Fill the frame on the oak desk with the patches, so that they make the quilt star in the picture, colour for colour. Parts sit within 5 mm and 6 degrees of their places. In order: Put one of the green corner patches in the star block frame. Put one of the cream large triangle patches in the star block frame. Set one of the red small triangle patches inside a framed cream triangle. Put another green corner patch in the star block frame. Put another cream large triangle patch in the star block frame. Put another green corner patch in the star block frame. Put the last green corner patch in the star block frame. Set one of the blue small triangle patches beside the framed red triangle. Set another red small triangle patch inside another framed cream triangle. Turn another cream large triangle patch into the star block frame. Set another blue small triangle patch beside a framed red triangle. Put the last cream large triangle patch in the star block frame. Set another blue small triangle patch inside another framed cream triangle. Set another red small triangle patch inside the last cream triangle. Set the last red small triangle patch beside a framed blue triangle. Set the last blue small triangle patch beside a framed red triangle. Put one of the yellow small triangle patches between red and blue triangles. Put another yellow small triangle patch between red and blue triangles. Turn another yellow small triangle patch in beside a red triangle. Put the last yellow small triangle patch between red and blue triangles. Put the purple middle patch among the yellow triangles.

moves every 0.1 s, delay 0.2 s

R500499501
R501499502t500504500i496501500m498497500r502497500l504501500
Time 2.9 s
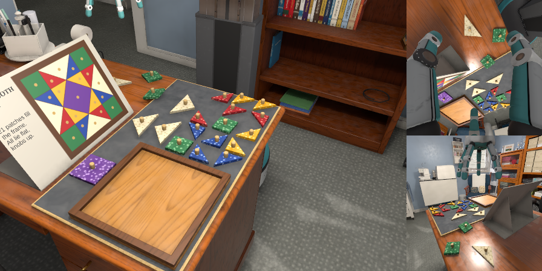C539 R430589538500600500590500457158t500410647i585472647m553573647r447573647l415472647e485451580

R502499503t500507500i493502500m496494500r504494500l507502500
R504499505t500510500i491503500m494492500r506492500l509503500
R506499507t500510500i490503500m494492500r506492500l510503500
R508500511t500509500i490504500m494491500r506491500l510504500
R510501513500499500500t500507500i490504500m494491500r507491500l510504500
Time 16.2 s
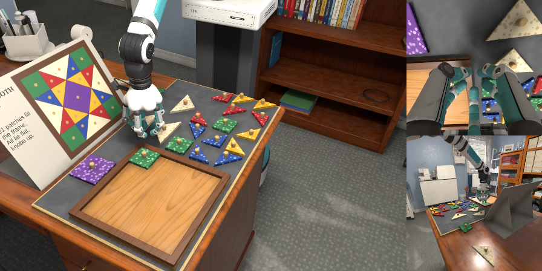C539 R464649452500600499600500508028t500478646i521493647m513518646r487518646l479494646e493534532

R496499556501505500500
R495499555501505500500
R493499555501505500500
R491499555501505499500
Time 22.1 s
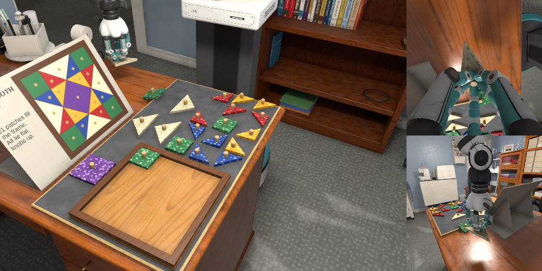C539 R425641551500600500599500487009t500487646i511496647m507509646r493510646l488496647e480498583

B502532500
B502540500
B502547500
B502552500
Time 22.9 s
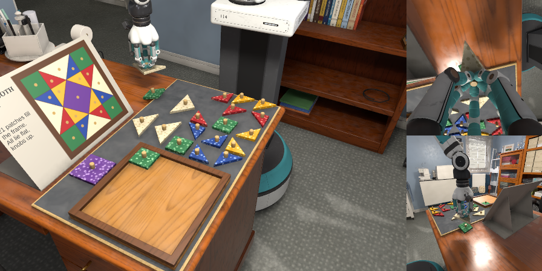C539 R457641534500600500599500487009t500487646i511496647m507509646r493510647l488496647e509498568

B504569500
B503569500
B503568500
B504566500
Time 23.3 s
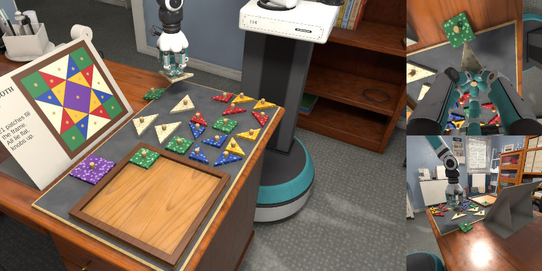C539 R483641519500600500599500487009t500487646i511496647m507509646r493510647l488496647e535498553

B504563500
B503559500
B502555500
B502549500
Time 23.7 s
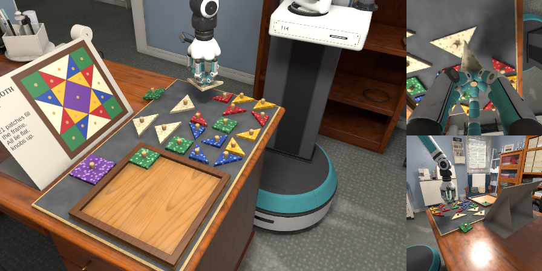C539 R509641506500600501599500487009t500487646i511496647m507509646r493510647l488496647e561498539

B502542500
R499500501499500500500t500511494m491485488r509484489l519508487 B502535500
B502528500
B501520500
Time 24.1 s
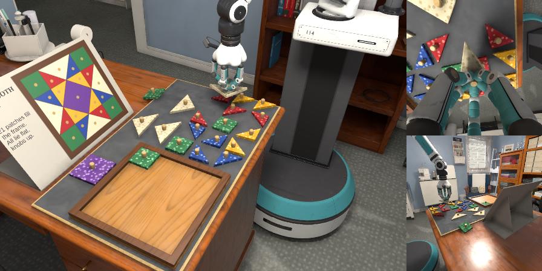C539 R528641496500600500599500487009t500487646i511496647m507509646r493510647l488496647e580498529

B501512500
hold
B502503496
B504507489
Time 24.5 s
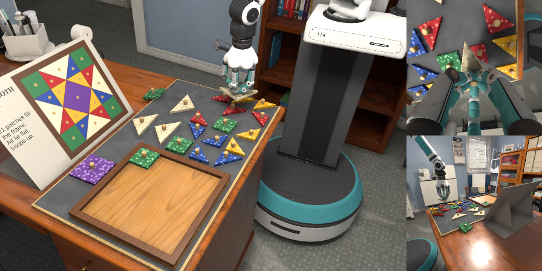C539 R534641492500600500599500487009t500487646i511496647m507509646r493510646l488496647e589498525

B507513481
B510518474
B514522467
R501499500 B516526460
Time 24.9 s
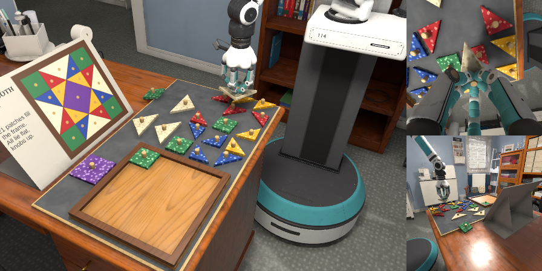C539 R534641493500600500598500483009t500487646i511496647m507509646r493510646l488496647e589498523

B519530454
B521533449
B524537443
B526540438
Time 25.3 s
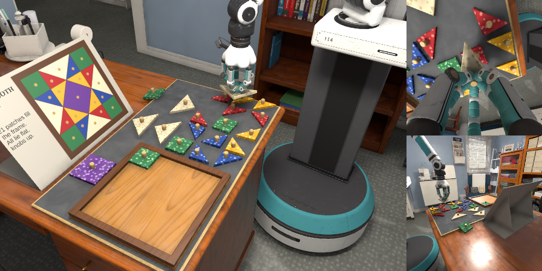C539 R533641495500600500595500470008t500487646i511496647m507509646r493510646l488496647e592498518

B528543433
B530545429
B532548426
B533549423
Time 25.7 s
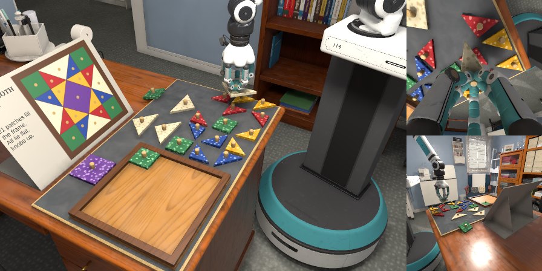C539 R533641497500600500588500452008t500487646i511496647m507509646r493510646l488496647e595498508

B534550420
B535552419
B535553418
B535552418
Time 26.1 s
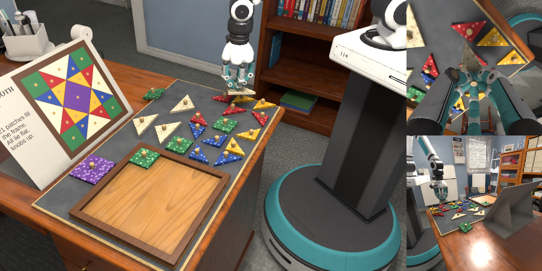C539 R533641500500600500574500432008t500487646i511496647m507509646r493510646l488496647e596498496

B535552418
B535551419
B534550420
B533549423
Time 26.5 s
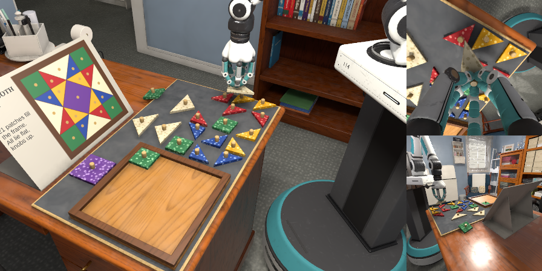C539 R534641503500600500554500416008t500487646i511496647m507509646r493510646l488496647e594498483

B532548426
B530546429
B528543433
B526540437
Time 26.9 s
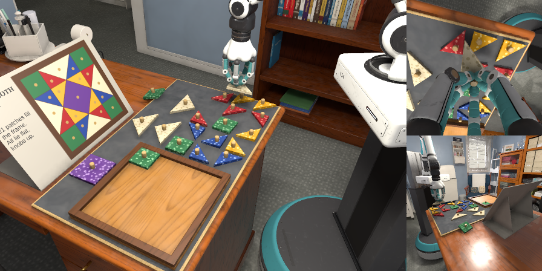C539 R535641505500600500533500406008t500487646i511496647m507509646r493510646l488496647e589498472

Rm491486490r508484490l520508487 B524537442
B521534448
B519530454
B516526460
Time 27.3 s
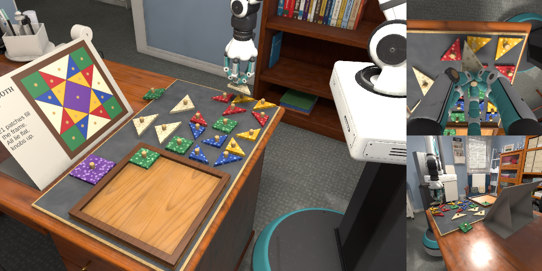C539 R536641507500600500515500401008t500487646i511496647m507509646r493510647l488496647e583498464

B513522467
B510517474
B508512480
B505508487
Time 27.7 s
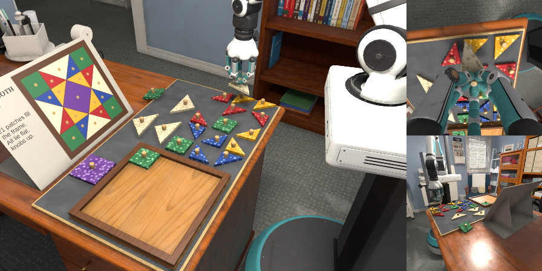C539 R537641508500600500503500400009t500487646i511497647m507509646r493510647l488496647e578498460

hold
hold
hold
hold
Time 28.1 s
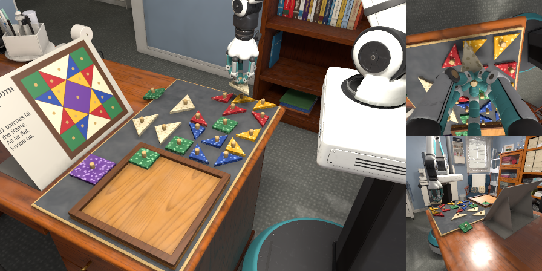C539 R538641508500600500500500400009t500487646i511497647m507509646r493510647l488496647e577498458

hold
R498496495500498500500
R494494488500495500500
R486495475500491500500
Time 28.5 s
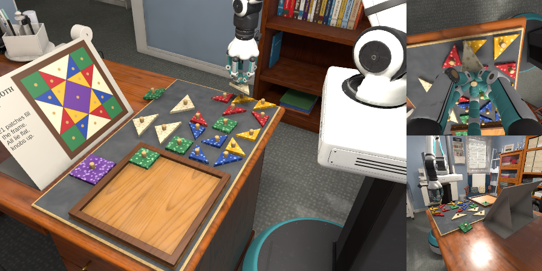C539 R538641508500600500500500400009t500487646i511497647m507509646r493510647l488496647e577498458

R480498463500487500500
R475499456500485500500
R474499454500484500500
R474499453500484500500
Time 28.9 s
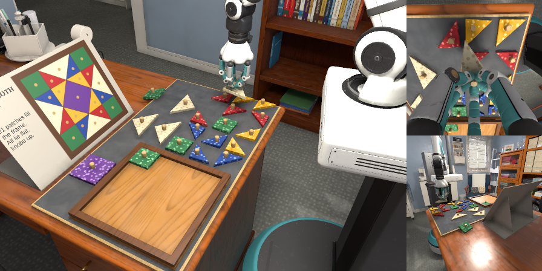C539 R530639496500600500516500401009t500487646i511497647m507509646r493510647l488496647e575496453

R473499453499484501500
R473499454499484501500
R473499454499484500500
R473499454499484500500
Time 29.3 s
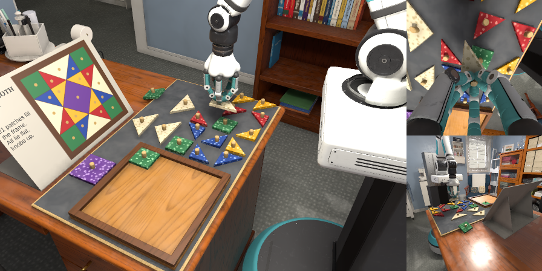C539 R516639472500600501543500410009t500487646i511497647m507509646r493510647l488496647e570495442

R473499454499484501500
R473499454499484501500
R473500454499484500500
R473501454499484500500
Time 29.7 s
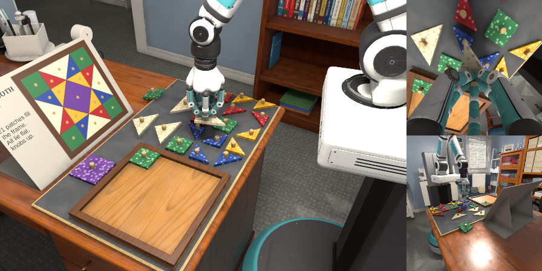C539 R505639454500600501561500421009t500487646i511497647m507509646r493510647l488496647e566496436

R473502454499484501500
R475508456499484501500
R477515460499484500500
R483523471499487500500
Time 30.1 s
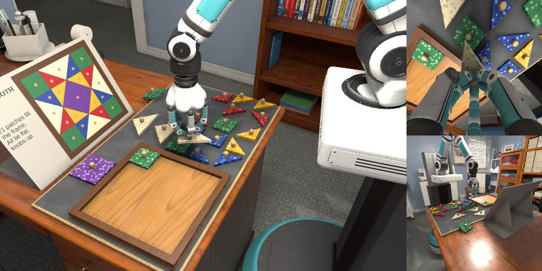C539 R493640434500600500579500438009t500487646i511497647m507509646r493510647l488496647e559499428

R489527483499491501500
R496522493
R499514498500499501500
R501506500
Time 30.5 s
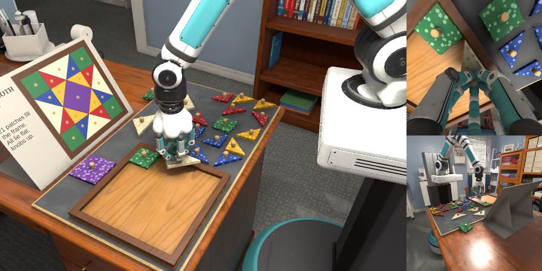C539 R486651422501600500588500453009t500487646i511497647m507509646r493510647l488496647e548506422

hold
hold
hold
hold
R502499502i480505488r507484490l521508486
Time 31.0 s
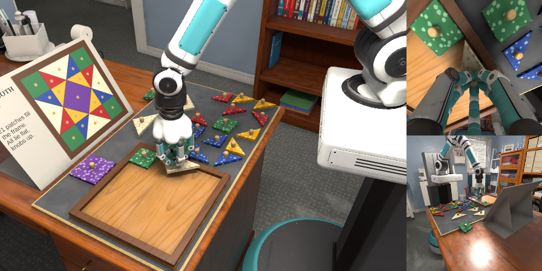C539 R486653422500600500588500453009t500487646i511497647m507509646r493510647l488496647e546508422

hold
hold
hold
R500500501500498500500
R500502501500496500500
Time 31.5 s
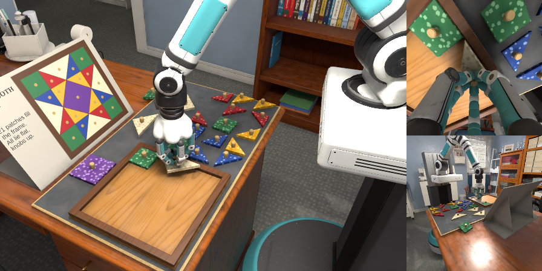C539 R486653422500600500588500453009t500487646i511497647m507509646r493510647l488496647e546508422

R501505501
R501506501
R501506501
R501506501t499509495i485504491m493490493r506488493l516506490
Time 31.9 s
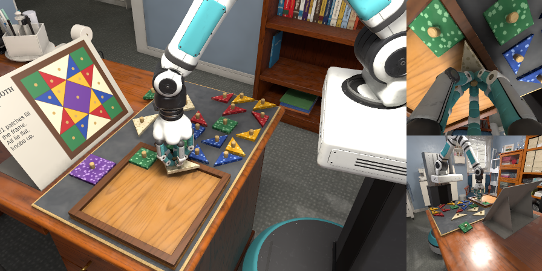C539 R486655422500600500590500457009t500487646i511497647m507509646r493510647l488496647e545509422

R501504501t500503498i495501497m498496498r502496498l506502497
R501502501t500499500i501500500m501500500r499500500l499500500
R501501501
Rt500499500m500501500r499500500
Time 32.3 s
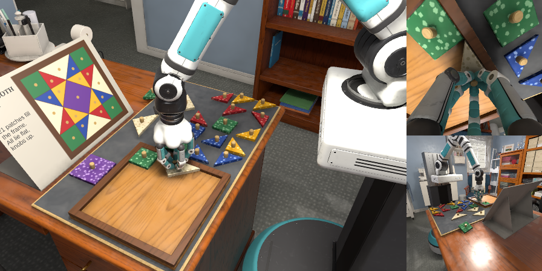C539 R486658423500600500590500456009t500487646i511496647m507510646r492510647l487496647e543511422

Ri501500499m500501499r499501499l500500499
Rt500497499i503499499m502503499r498502499l498499499
Ri504499499r498503499l496499499
Rt500497500i503499500
R501498501i504499500
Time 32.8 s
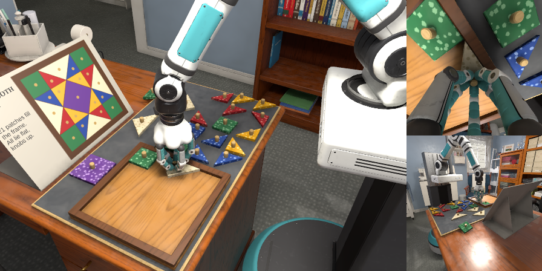C539 R486658423500600500590500456014t500485646i513496647m508511646r491512647l485495647e543511422

R501492501t500495501i506498500m503504501r497504500l496499500
R502485503t500496501i505498500m503504501
R505479514500504500500
R508478528500508500500
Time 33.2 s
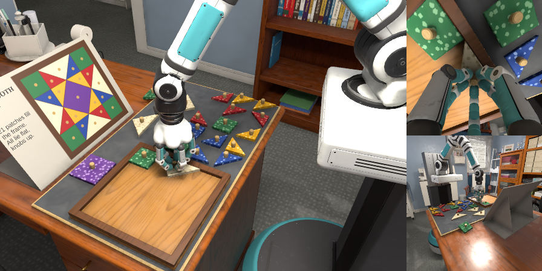C539 R485657423500600500590500456020t500481646i518495646m510514646r489515646l482494647e543510422

R511485541499510500500
R512494549500511500500
R513499553500512500500
R513499553500512500500
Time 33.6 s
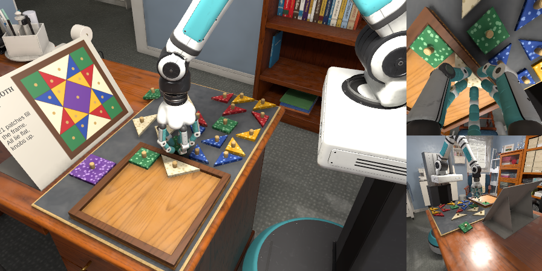C539 R488649434500600500585500448027t500478647i521493647m512517647r487518646l479493647e550505428

R514499553501512500500
R514499552501512500500
R513499552501512500500
R513499551501512500500
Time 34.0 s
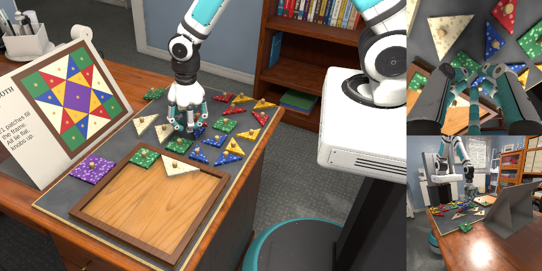C539 R494649457500600499574500433028t500478647i521493647m513517647r487518646l479493647e552505439

R512500544500510500500
R510501535500508500500
R507504522501506499500
R503506511
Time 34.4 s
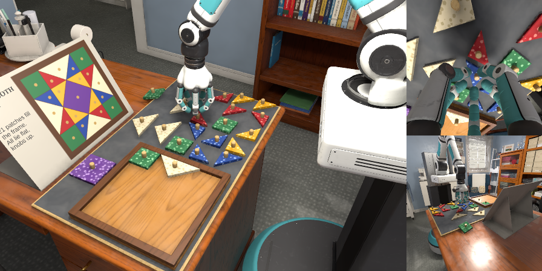C539 R500649481500600499560499420028t500478647i521493647m513517647r487518646l479493647e555507451

R501505504501501500500
hold
hold
hold
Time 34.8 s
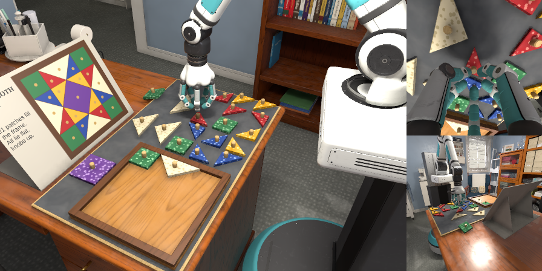C539 R501651486500600500557500418028t500478647i521493647m513517647r487518646l479493647e554508453

hold
hold
R501499499
hold
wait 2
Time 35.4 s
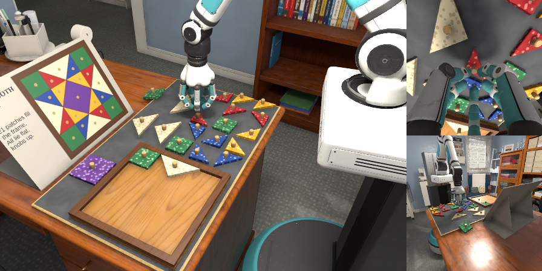C539 R501651485500600500556500417028t500478647i521493647m513517647r487518646l479493647e554508453

R501509500
R500518500t500502500i498501500m499499500r501499500l502500500
R500521501t500505500i495502500m497496500r503497500l505501500
R501518501t500505500
R501511500t500505500i495502500m497496500r503497500l505502500
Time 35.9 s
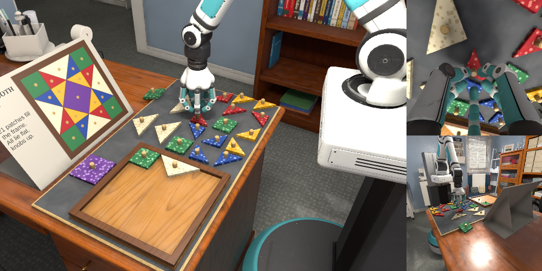C539 R501656485500600500556500417027t500479647i521493647m512517647r487518646l479493647e552511454

R501505500t500505500i495502500m497495500r502496500l505502500
Rt500505500i495501500m497496500r502496500l505502500
Rt500505500i494501500m497495500r502496501l505502500
Ri494502499r503496500l506502499
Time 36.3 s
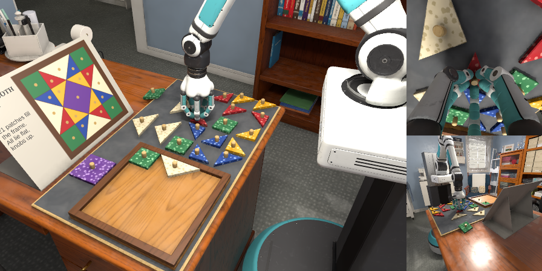C539 R501661485500600500556500417015t500486647i515496647m509512647r490514646l485495647e549514456

Rt500500499i496501499m499499499r503496500l501500499
R501498500t500506496i493502495m495493495r504494495l508502495
R501493500t500511493i486504491m491487490r508489491l515505491
R500485499t500515491i481506487m488483487r511485487l520507487
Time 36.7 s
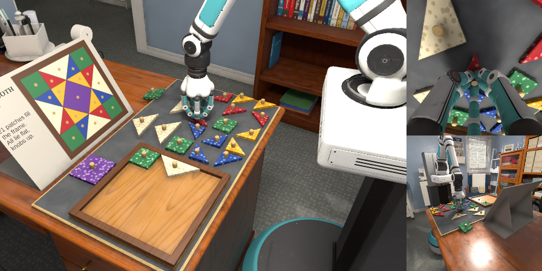C539 R501661485500600500556500417012t500487648i512496648m508511648r491511648l487496648e549514456

R497473493t500514492r511486489
R493465484l518506488
R488471470
R483482458
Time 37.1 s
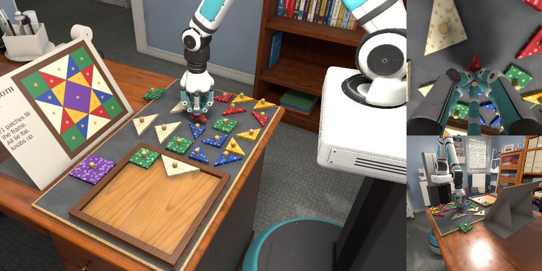C539 R500655484500600500556500417009t500488646i511496647m507510647r492510646l488496647e552510453

R479491453499501500500
R479497452
R480499452500501500500
R480499452
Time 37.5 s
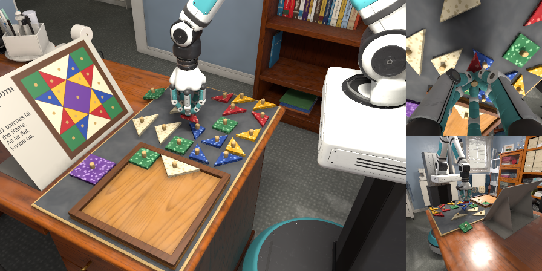C539 R493646467500600500556500417009t500489646i511497647m507510647r492510646l488496647e553505443

R480499452
R480500453
R479500453499501500500
R480502455
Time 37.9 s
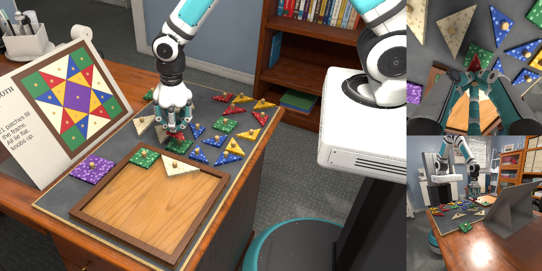C539 R483646446501600501555500417009t500489646i511497647m507510647r492510646l488496647e549506433

R485509463
R490515474
R495515487
R499511496
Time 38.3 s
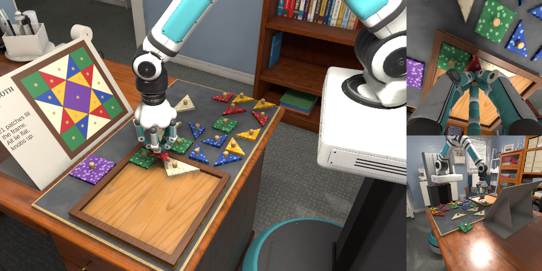C539 R474648426501600501555500416009t500489646i511497647m507510647r492510646l488496647e543510424

R501505500
hold
hold
hold
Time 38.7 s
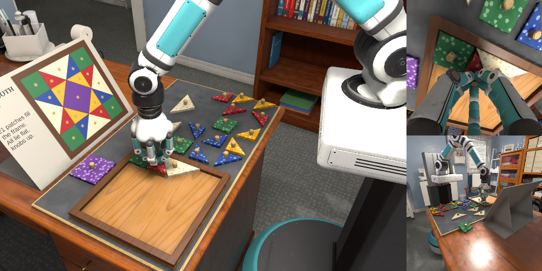C539 R473653423501600500554500416009t500489646i511497647m507510647r492510646l488496647e540514422

hold
R501499501
R501499502
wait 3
R501503500500499501500
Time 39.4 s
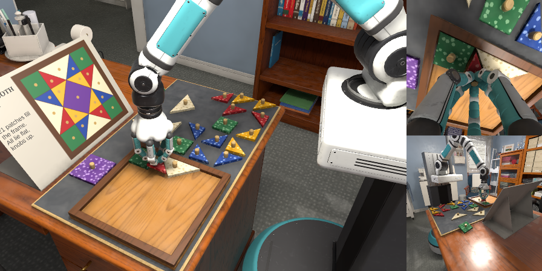C539 R473653423501600500554500416009t500489646i511497647m507510647r492510646l488496647e540514423

R501508501500498501500
R501508501500498500500
R501506502t500509495i486504491m491488491r508489492l514504492
R502504503t500503499i495501498m497496498r503496498l505501498
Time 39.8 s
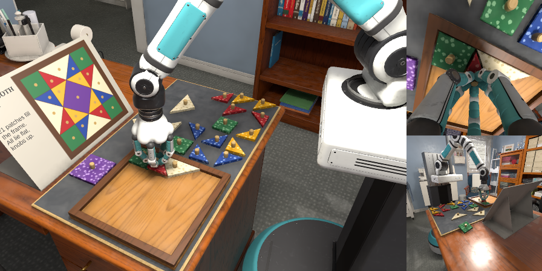C539 R473656423500600500556500417009t500489646i511497647m507510647r492510646l488496647e539515422

R502503504t500499500i501500500m500501500r500501500l499500500
Rr500501500
Rt500499499m501501499r500501499
Ri501500499r500500499l499500499
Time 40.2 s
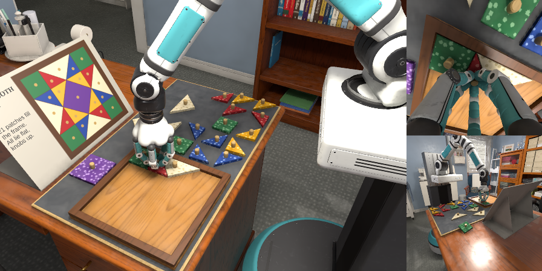C539 R473658424500600500556500417012t500487647i512496647m508511647r491511647l487496647e538516423

Rt500497499i503499499m502502499r498502499l497499499
Rt500496500i504498500m503503500r497503500l496498500
R501499501m502503500
R501498501r499502500l498499500
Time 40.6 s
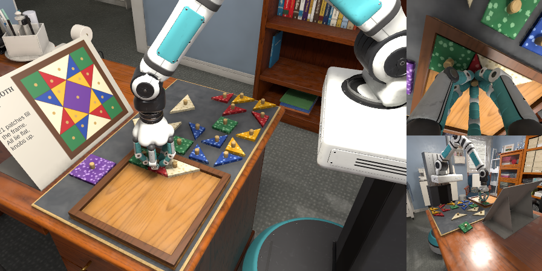C539 R473658424500600500556500417015t500485646i514496646m509513646r490513646l485495646e538516423

R501493501t500496500i505499500m502503500r498504500l496499500
R501486502t500496500i504499500m502503500
R500480513500501500500r499502501
R497478526499503499500
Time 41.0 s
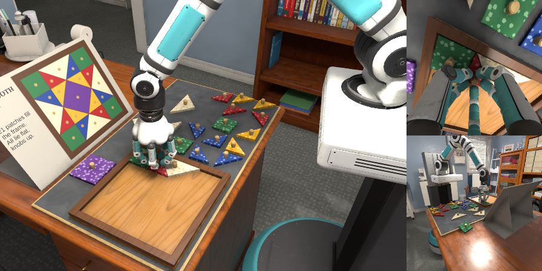C539 R473656424500600500556500417023t500481646i518494647m512516646r488516646l482494646e538516423

R494485539499504499500
R494494547500504499500t500499500
R493499551500503499500
R493499551500503499500
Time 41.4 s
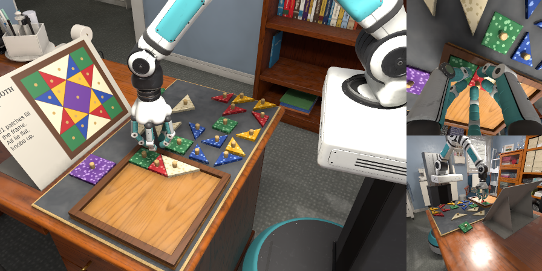C539 R471649437501600499553499415027t500479646i520493647m513518646r487517647l480493647e541513428

R493499551500504499500
R493499551500504499500
R494499552500504499500
R494499551500504499500
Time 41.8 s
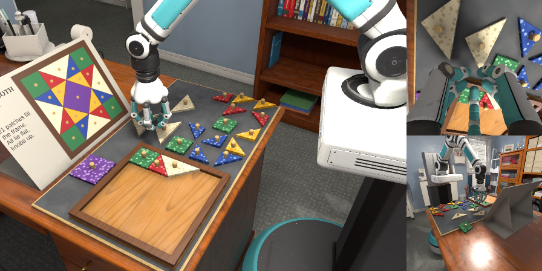C539 R467649460503600498548497412028t500478646i521493647m513518646r487517647l480493647e539517439

R493499551500504499500
R493499551500504499500
R493500551500504499500
R493500551500504499500
